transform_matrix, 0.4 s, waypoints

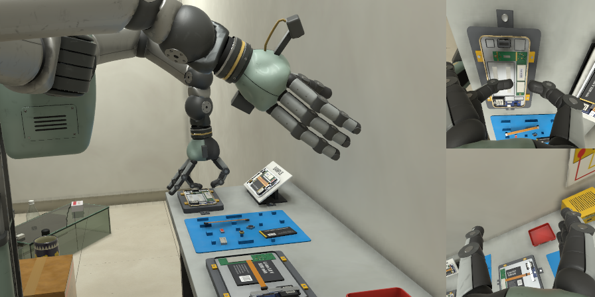R 441 -485 1189, 86 -9 -50, -29 -90 -33, 126, tips 0 -75 145, 23 74 147, 0 74 147, -23 74 147. L 436 247 888, 5 0 -100, 99 -14 5, 22, tips 0 21 129, 23 -102 129, 0 -19 131, -23 -99 132. Base. Camera 82 -1180 1298, 27 94 -20, 96 -28 -4
right matrix: 0.422 -0.287 0.860 0.441 -0.423 -0.901 -0.093 -0.485 0.802 -0.325 -0.501 1.189; gripper: 0.126; thumb: 0.000 -0.075 0.145; index: 0.023 0.074 0.147; middle: 0.000 0.074 0.147; ring: -0.023 0.074 0.147
left matrix: 0.143 0.988 0.052 0.436 0.990 -0.143 0.003 0.247 0.010 0.051 -0.999 0.888; gripper: 0.022; thumb: 0.000 0.021 0.129; index: 0.023 -0.102 0.129; middle: 0.000 -0.019 0.131; ring: -0.023 -0.099 0.132
base: 0.000 0.000 0.000

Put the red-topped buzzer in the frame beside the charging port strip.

right matrix: 0.421 -0.287 0.861 0.440 -0.423 -0.901 -0.093 -0.486 0.802 -0.325 -0.501 1.189
left matrix: 0.481 0.809 0.337 0.427 0.867 -0.495 -0.051 0.181 0.126 0.316 -0.940 0.915; gripper: 0.024; thumb: 0.000 0.022 0.129; index: 0.023 -0.102 0.130; middle: 0.000 -0.020 0.131; ring: -0.023 -0.103 0.128
